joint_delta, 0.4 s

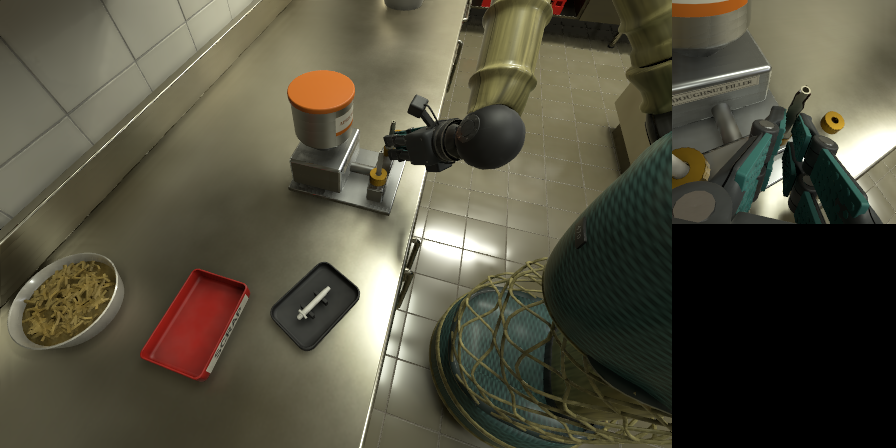R joints 134 17 64 133 83 95 -38, 572 -40 91, 62 -45 -64, -59 -81 0, 10. Torso joints 455. Camera 483 461 536, 24 -51 -83, -92 -39 -2

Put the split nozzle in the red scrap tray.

R503501502499503501497490
